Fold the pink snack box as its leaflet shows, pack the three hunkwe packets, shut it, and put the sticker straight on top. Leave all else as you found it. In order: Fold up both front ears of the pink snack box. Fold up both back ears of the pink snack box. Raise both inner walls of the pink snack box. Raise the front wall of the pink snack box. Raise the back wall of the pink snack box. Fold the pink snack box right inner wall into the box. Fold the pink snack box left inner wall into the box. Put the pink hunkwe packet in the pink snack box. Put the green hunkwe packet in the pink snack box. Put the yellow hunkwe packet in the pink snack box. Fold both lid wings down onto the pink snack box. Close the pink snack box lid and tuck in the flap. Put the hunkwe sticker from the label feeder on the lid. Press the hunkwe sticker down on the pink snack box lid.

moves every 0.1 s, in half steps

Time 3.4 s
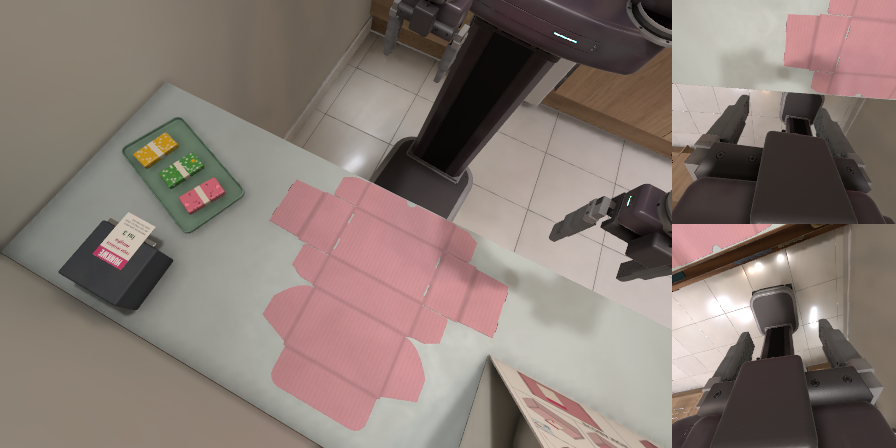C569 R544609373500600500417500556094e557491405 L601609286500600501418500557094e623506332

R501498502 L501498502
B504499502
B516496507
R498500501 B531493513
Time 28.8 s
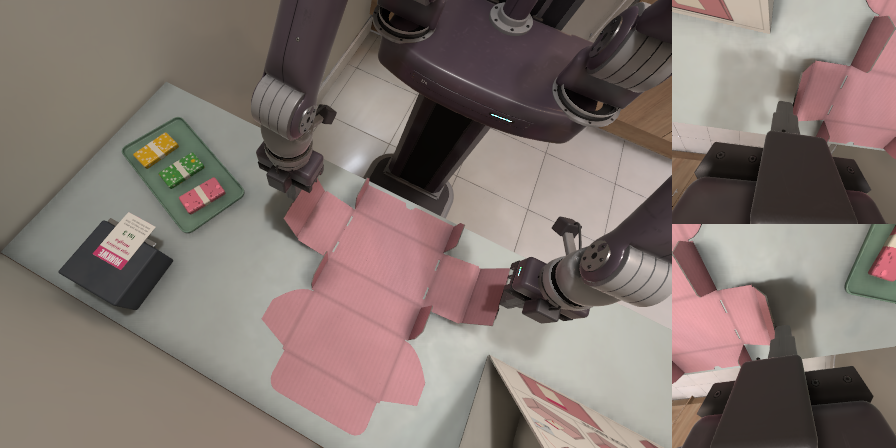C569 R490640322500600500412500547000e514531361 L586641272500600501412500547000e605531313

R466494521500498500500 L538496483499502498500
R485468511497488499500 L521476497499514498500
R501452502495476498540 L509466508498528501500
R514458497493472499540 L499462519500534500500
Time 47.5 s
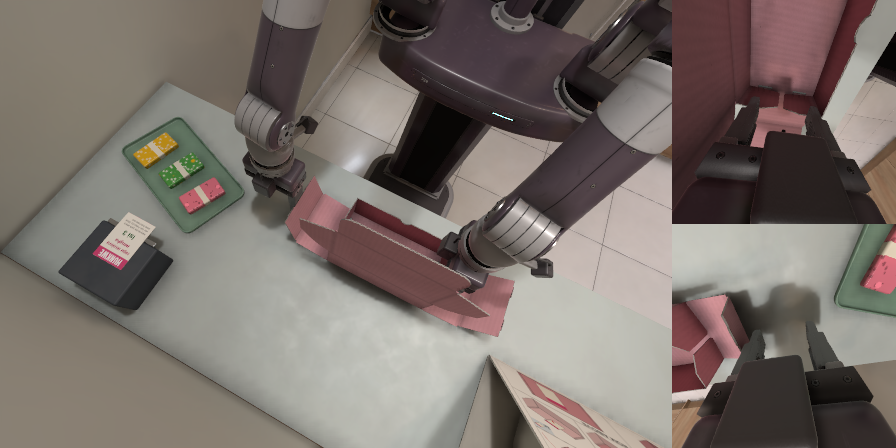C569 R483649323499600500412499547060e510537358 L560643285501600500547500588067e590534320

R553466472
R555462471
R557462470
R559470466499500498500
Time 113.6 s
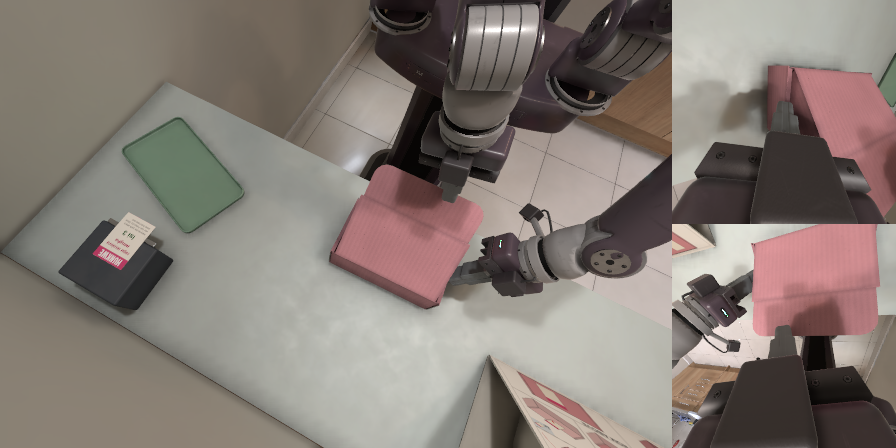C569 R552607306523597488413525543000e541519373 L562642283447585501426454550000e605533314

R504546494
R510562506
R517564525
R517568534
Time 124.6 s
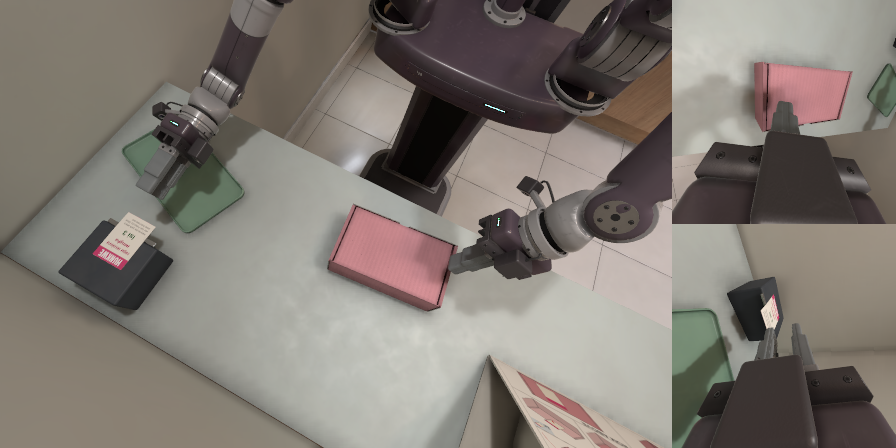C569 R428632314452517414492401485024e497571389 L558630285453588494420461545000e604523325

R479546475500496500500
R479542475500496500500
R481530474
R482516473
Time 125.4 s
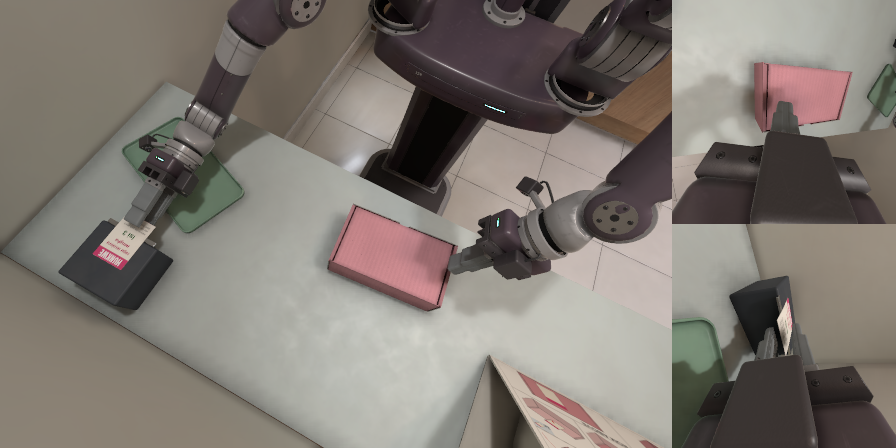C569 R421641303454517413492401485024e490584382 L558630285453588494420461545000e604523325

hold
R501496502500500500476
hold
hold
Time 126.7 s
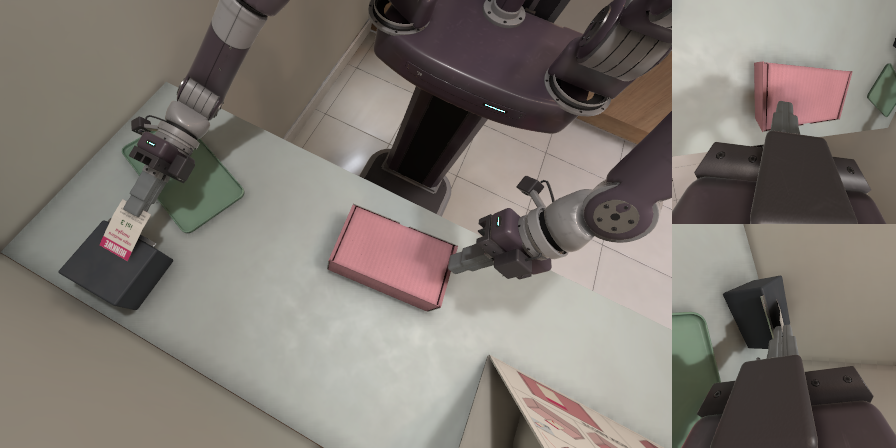C569 R423632307455528415487404475000e493571384 L558630285453588494420461545000e604523325

R528444517520498490500
R550448516518498491500
R578460509513498494500
R597474502507498496500
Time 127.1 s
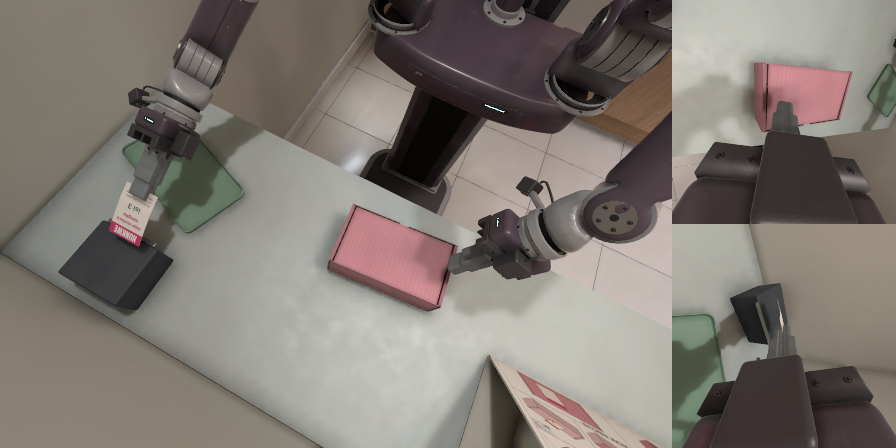C569 R432622310458541419481409464000e501555387 L558630285453588494420461545000e604523325

R607488492504496498500
R609496487504496498500 L501498502
R609502482504496498500e554474501 Le498500501
R609504478504496498500e546472493
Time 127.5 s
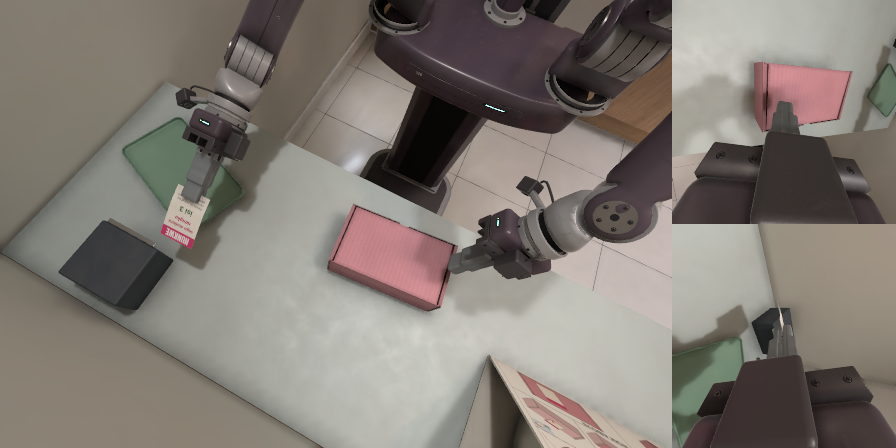C569 R454621308460544420481410461000e514549389 L558630285453588494420461545000e604523325

R607506477e537470484 Le499498498
R600506478502496499500e531470481 Le500500500
R587508482e525474479 Le501502502
R568504485502496499500e520482481
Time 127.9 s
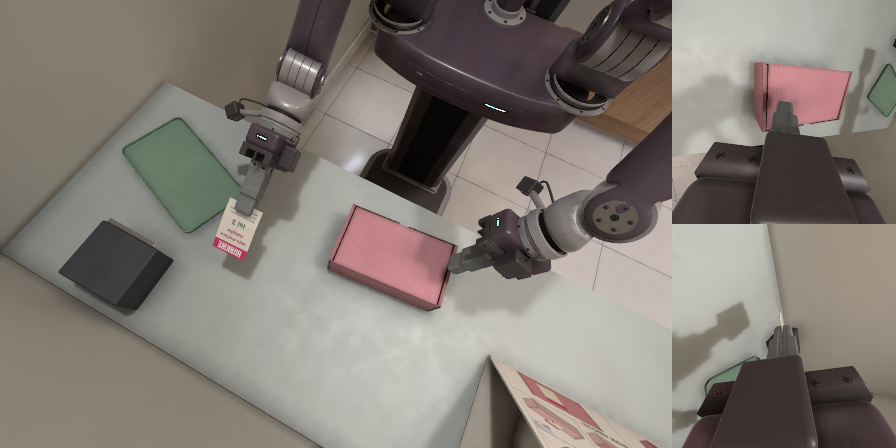C569 R474623303461545420481411459000e522543385 L558630285453588494420461545000e604523325

R540502491e508488485 Le500498500
hold
hold
L501498502
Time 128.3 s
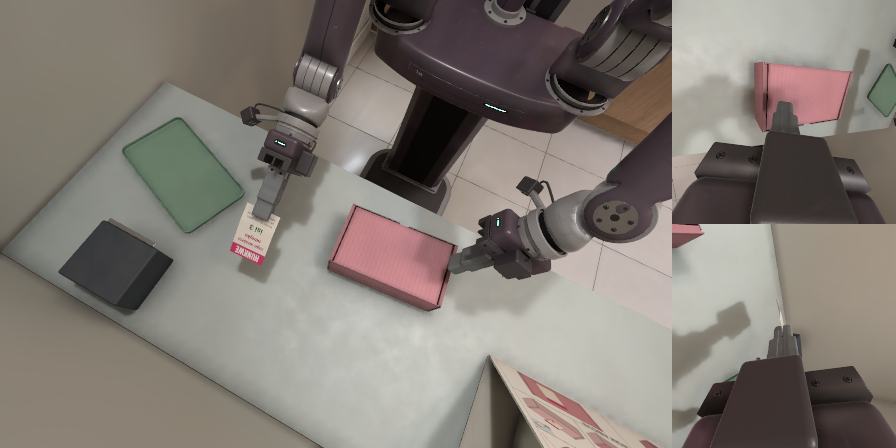C569 R479624302462546420481411458000e523542384 L558630285453588494420461545000e604523325

hold
hold
B497500500
B489499500
R502498504 B482499500
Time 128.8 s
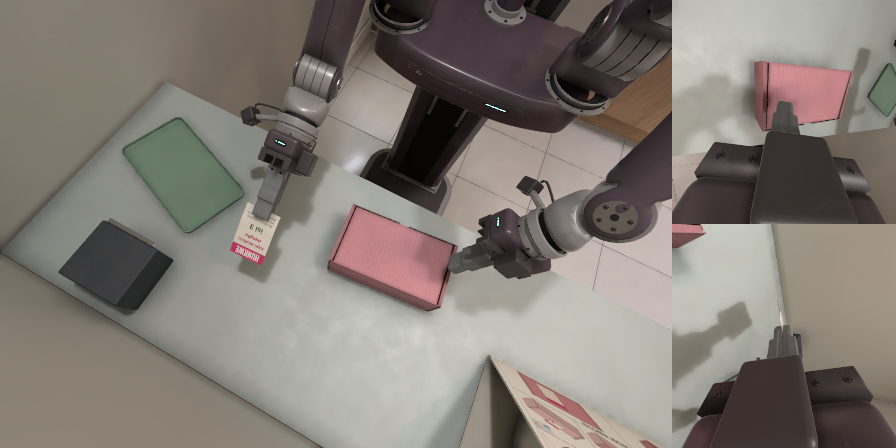C569 R479624302463546420481411458000e523542385 L558630286453588494420461545000e605523327

B484499500
hold
hold
hold
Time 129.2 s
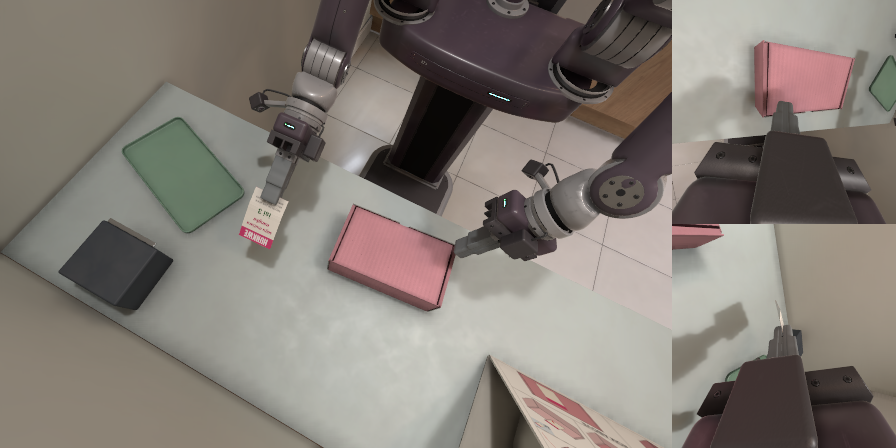C569 R481623308462545419481411459000e525542389 L561630292453588493420461545000e606523331

hold
hold
hold
hold
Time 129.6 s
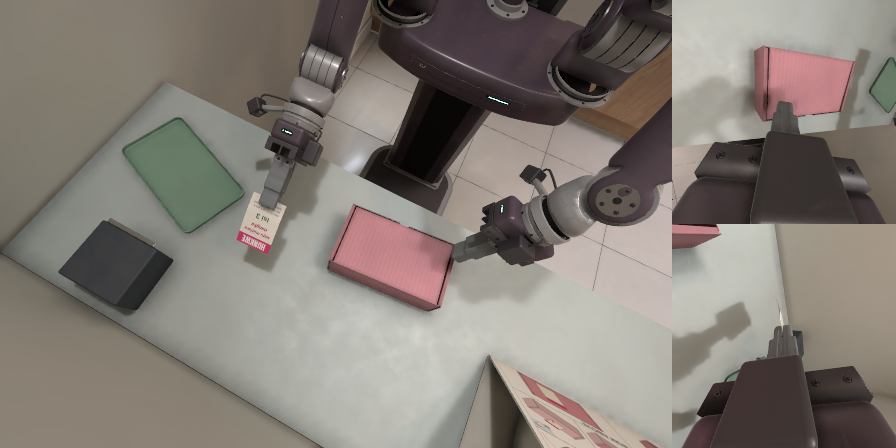C569 R481623307462546419481411458000e525542389 L561630291453588494420461545000e606523330

hold
hold
R528494498e509488496 L488506484507500496500e499500498
R559488498502498499500e522474489 L475512468513500496500e481532465
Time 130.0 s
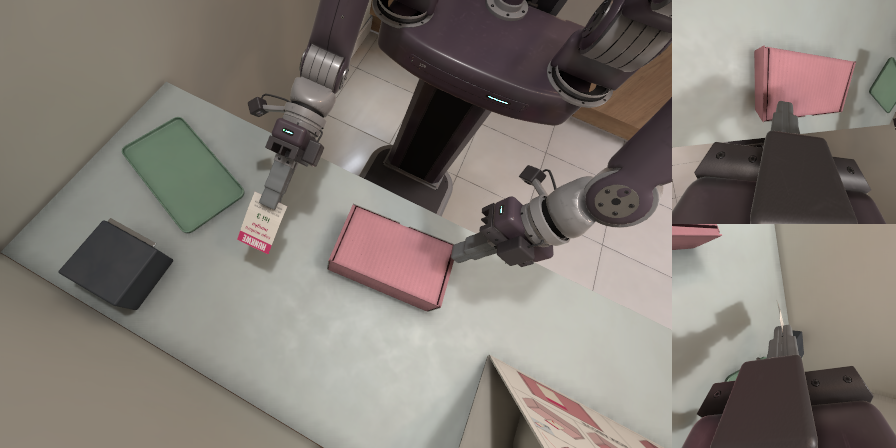C569 R483623307462546419481411458000e526541388 L560630289454589495420461545000e606524330

R584486495e532464484 L468520453521500492500e483524470
R598484490502498499500e537462480 L466520448521500492500e484528472
R606484488504498498500e546466484 L478516464514500493500e484534472
R608482489504498498500e552474497 L491506486
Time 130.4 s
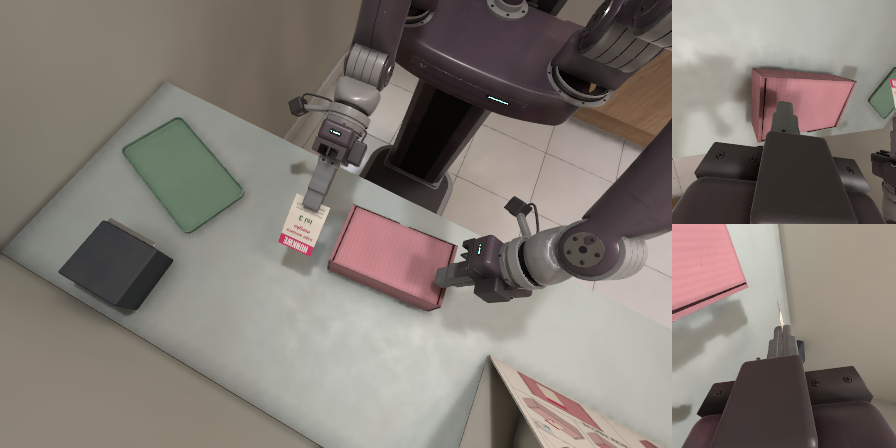C569 R501621305464548420481412456000e534533385 L553635280459591507417460540000e600534321

R609484491504496498500e551480500 Le500504496
R611488490504496498500
R607498486
R596512482502498499500
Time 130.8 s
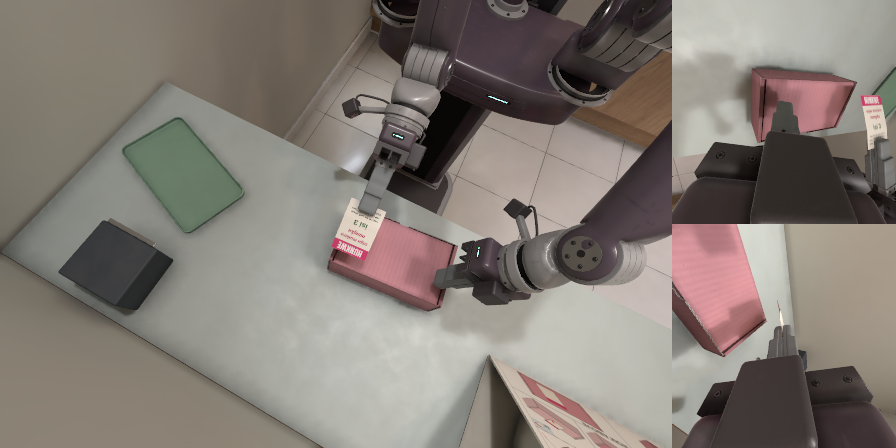C569 R524619303465550421480414454000e544531384 L553634280459591507417460539000e600534320

R574522482501498497500
R551526486501496497500
R528516493
hold
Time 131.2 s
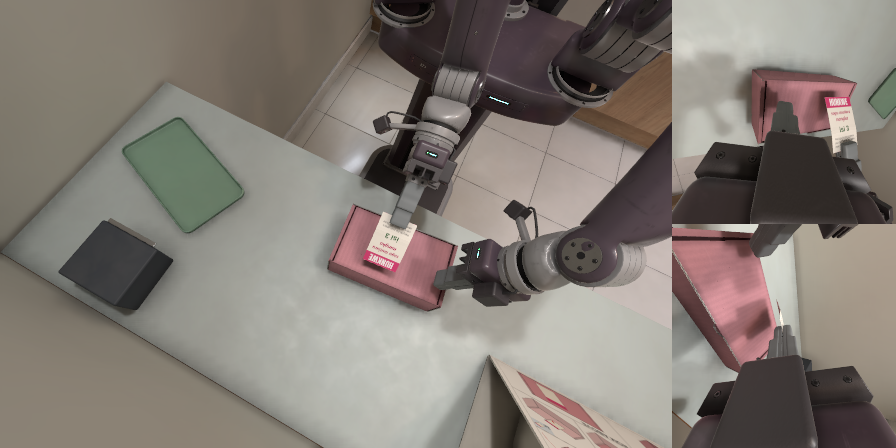C569 R535623299467551421480414453000e550534379 L553635280459591507417460539000e600534320

hold
hold
hold
hold
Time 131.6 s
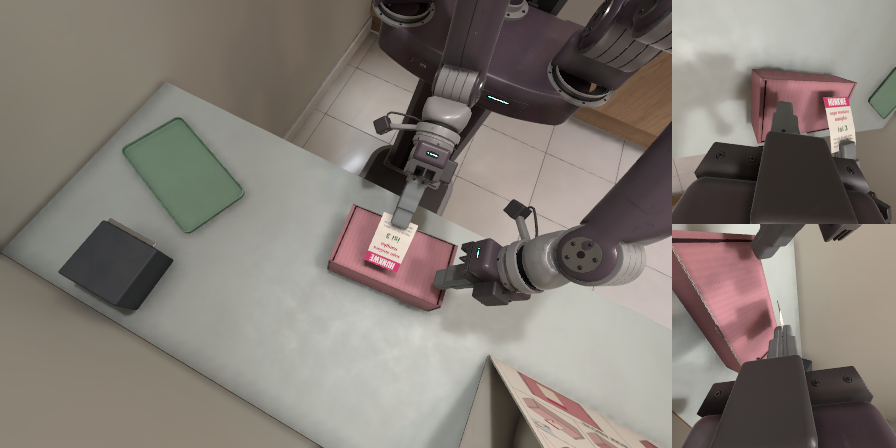C569 R535623300467551421480414453000e550534379 L553635280459591507417460539000e600534320

R499516498
R496534497
R498540501496500502500
R501534506493500504500
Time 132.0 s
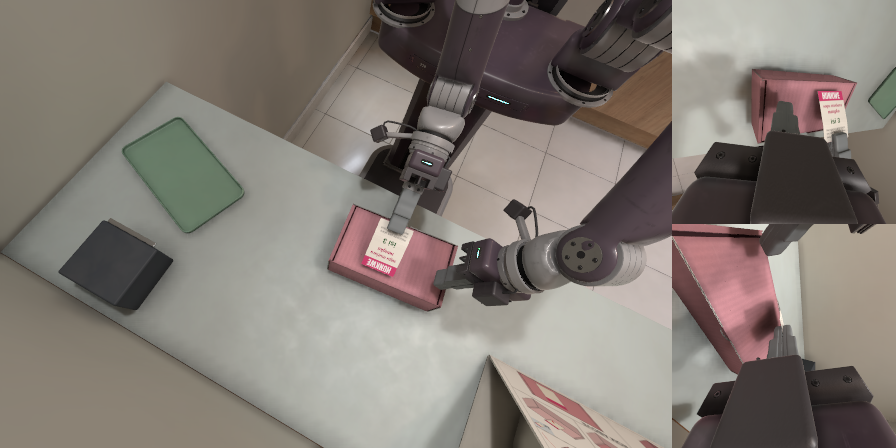C569 R535629299467551420481414453000e550538375 L553635280459591507417460539000e600534320

R506530513487500504500
R506528517483500506500 L497498504
R505528515481500507500 L480500510502500499500
R503526512479500508500 L458502518505500497500
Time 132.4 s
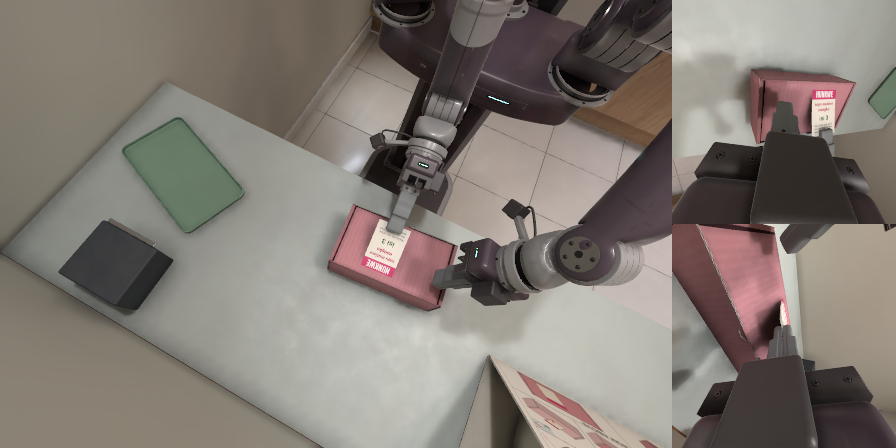C569 R536635301465540416484409463000e552547371 L552635281459591507417460539000e599534320

R503524510479500508500 L434502525508500498500
R503520510482498509500 L421502530508500498500
R504510507489498505500 L420504532507500496500
L427504529507500496500
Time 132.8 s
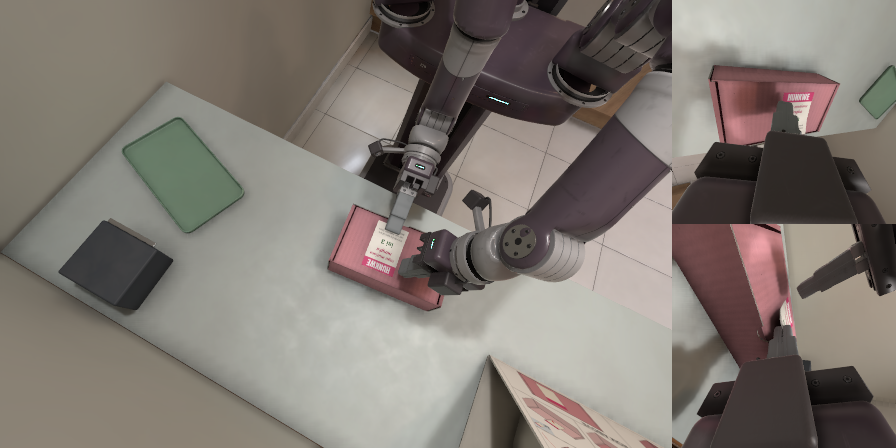C569 R536640302463528411490404474000e555556368 L537636286462591513416460537000e591539322

L444504523506500499500
L463506516504498500500
L478514511
L490522507
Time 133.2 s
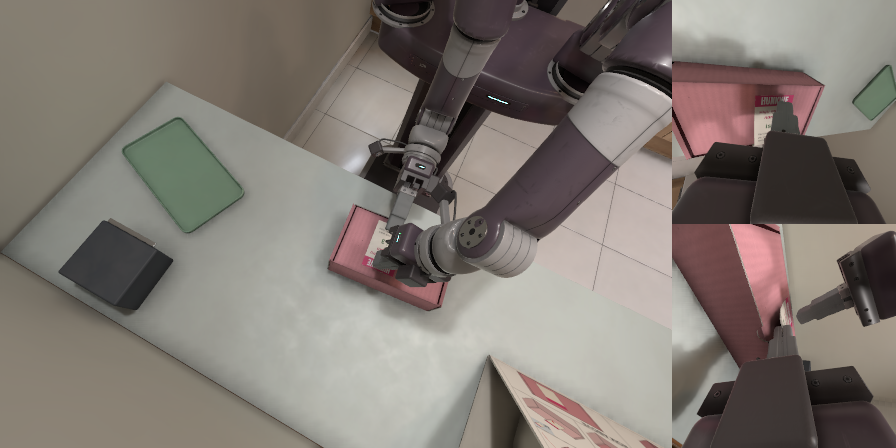C569 R536640302463528411490404474000e555556368 L528638289463592516415460535000e585543322

L496524502
L499524503
L501516502
hold
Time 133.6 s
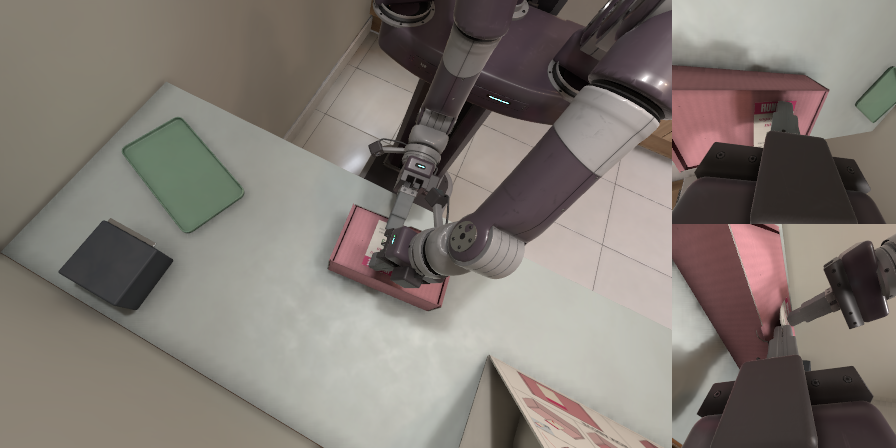C569 R536640302463528411489404474000e555556368 L527642289462591515416459535000e584545321

hold
R499496503500500500514
R499492503
R504496513
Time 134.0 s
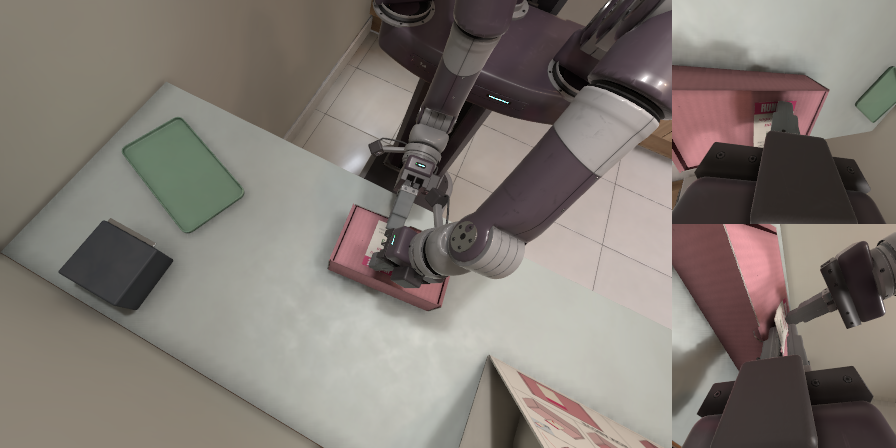C569 R536639302463528411490404474014e554556368 L527642289462591515416459535000e584545321

R508496521
R507492523
R501490524
R485488523
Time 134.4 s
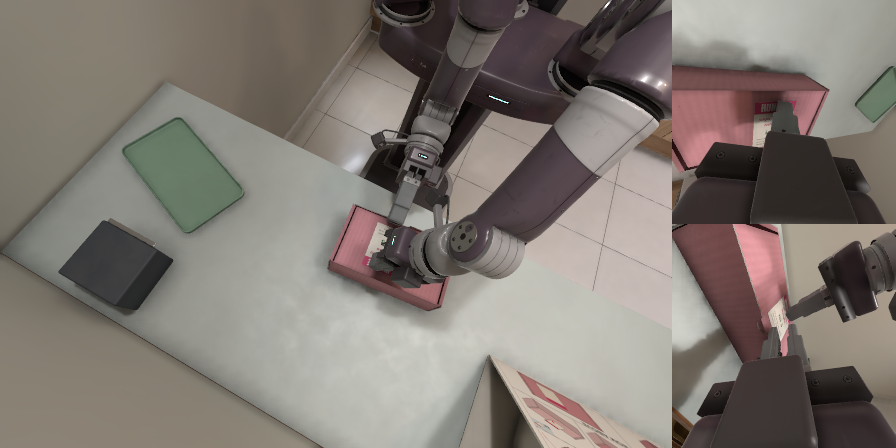C569 R537638307463528411489404474015e556554370 L527642289462591515416459535000e584545321

R467484523 L501506502
R450480525 L502496504
R442478528 L503486505
R447478528 L508484521
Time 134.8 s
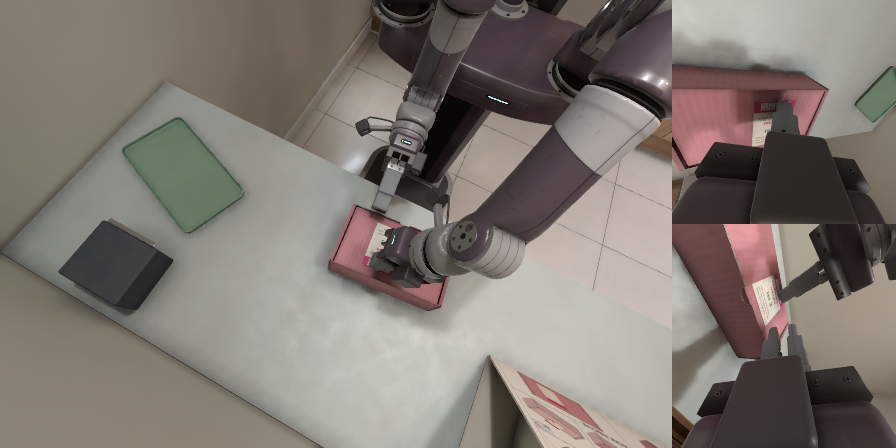C569 R528634312464528411489404474015e548550373 L527641290462591516416459535000e584544322

R461480526 L515486535
R478488515 L516496537
L510504526
L506514513
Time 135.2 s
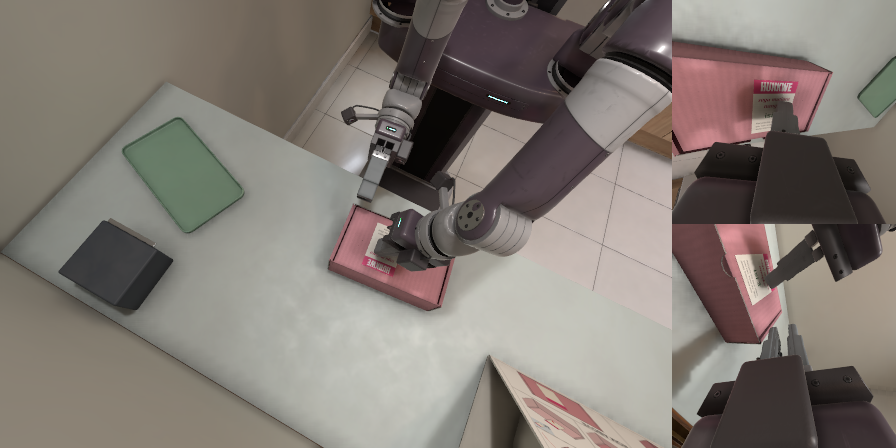C569 R522632315464528411489404474015e544548375 L530640296462591515416459535000e585540325

L503518505
R501498502 L502514504
L501504502
L502494504
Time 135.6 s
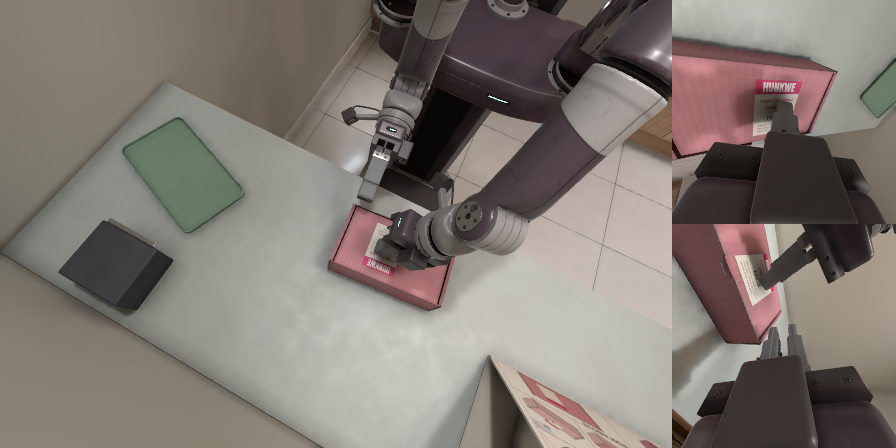C569 R522632315463528411490404474015e544548375 L530642296462591515416459535000e585541324

L504482507
L508480521
R502498504 L515488535
L515500535
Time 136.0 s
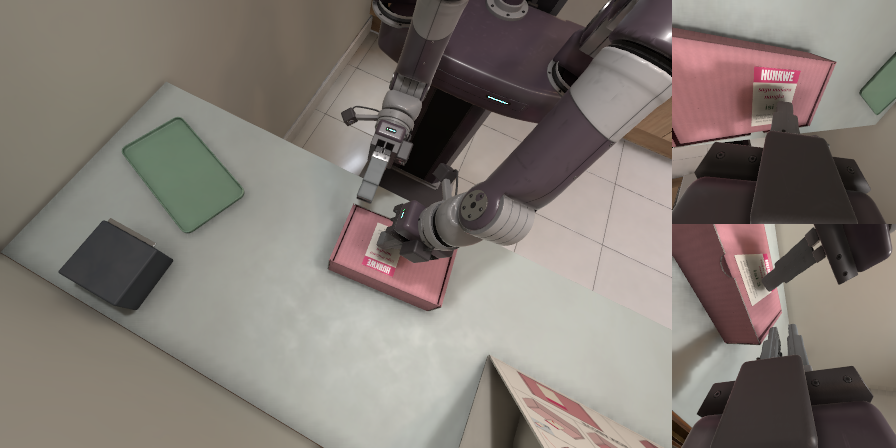C569 R522632315463528411490404474015e544548375 L532639300462591515416459535000e586537327

L510508524
L504516513
L503520505
hold
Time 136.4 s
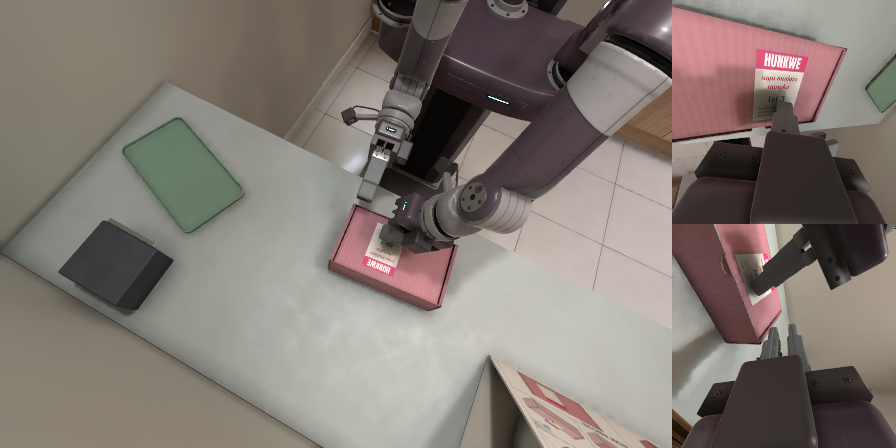C569 R522632315463528411489404474015e544548375 L533642303462591515416459535000e586537327

L501506502
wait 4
R500500500
hold
hold
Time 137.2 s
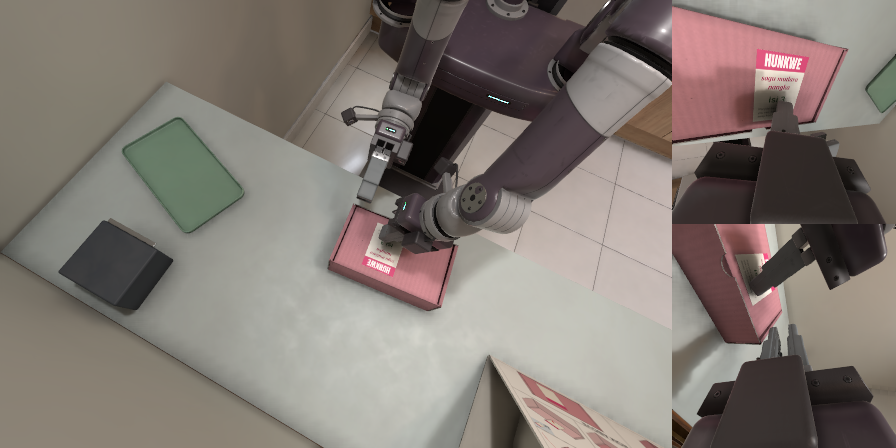C569 R522632315463528411490404474015e544548375 L533642303462591515416459535000e586537327

hold
R497486512500500500536 L504484500
R494472525 L510464497500500500540
R493458537 L529454490496500500540
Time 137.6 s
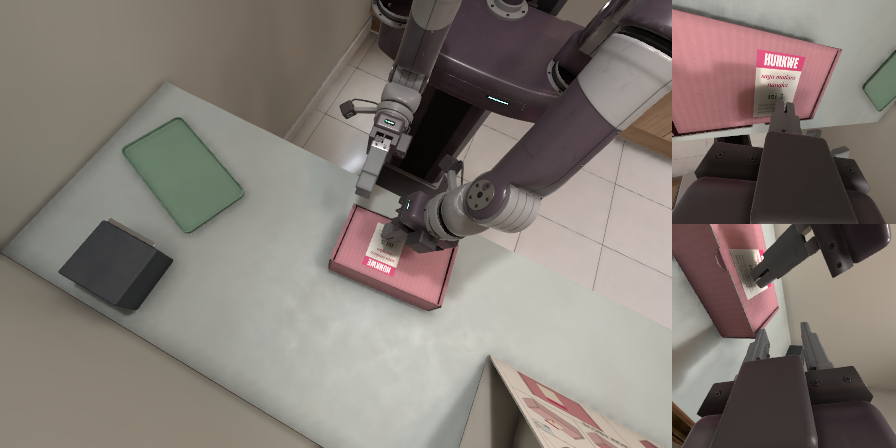C569 R521629318463528411489404474051e543545377 L534638302462591515416459535018e587535328

R494454543 L551460482488500499540
R492458539e493462526 L573464471484500499527e525480506
R494468529e495470512 L586464462481500498500e554460511
R496482515e495484504 L593462459481498498500
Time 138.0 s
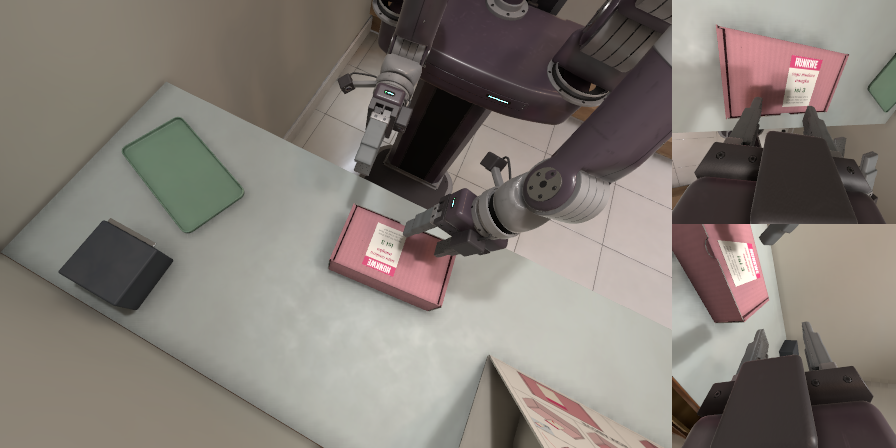C569 R520621325464528411489404474051e542537383 L549630296462593504415464539060e597527331

R498492505e498496501 L592462460481498498500
L579468466483500497500
L561476475487500495500
L536486487492500497500
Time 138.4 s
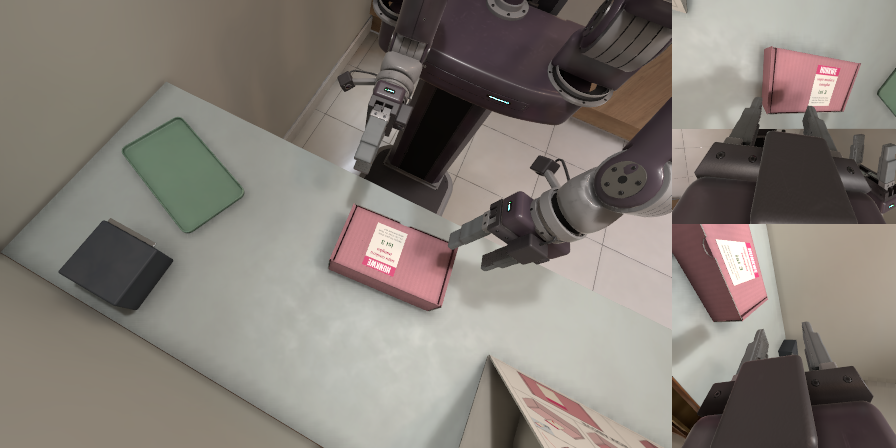C569 R520621325463528411490404474051e542536383 L564624289464593494415469542060e607521334

hold
L503498501
hold
hold
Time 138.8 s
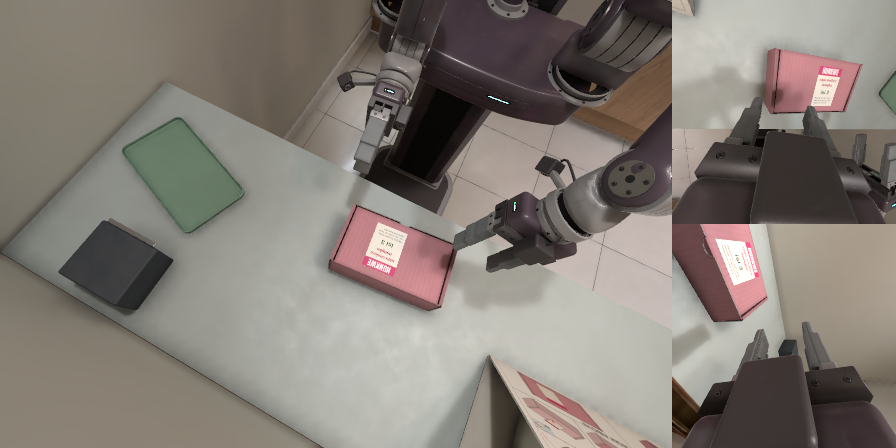C569 R520621325463528411489404474051e542536383 L564624289464593494415470543060e608520334

hold
hold
hold
hold
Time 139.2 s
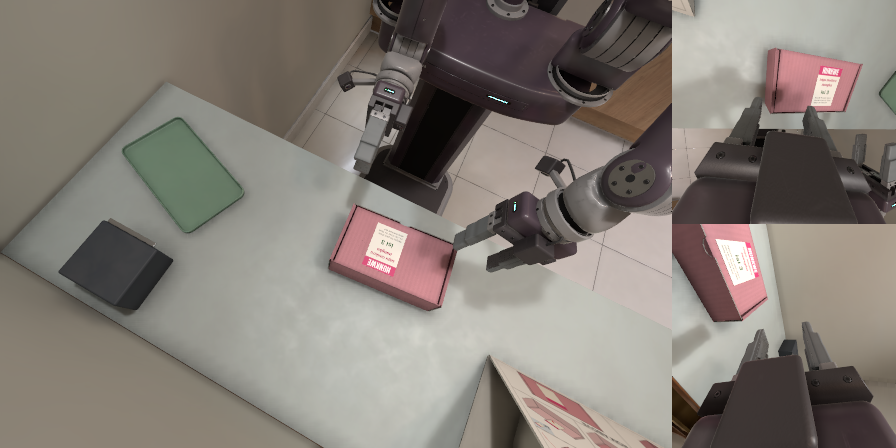C569 R520621325463528411490404474051e542536383 L565624289464593494415470543060e608520335

hold
hold
hold
hold
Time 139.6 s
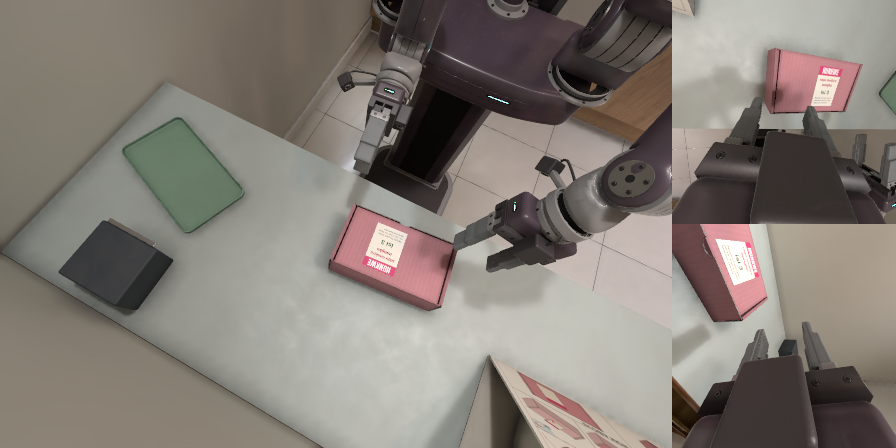C569 R520621325463528411490404474051e542536383 L565624289464593494415470543060e608520335

done
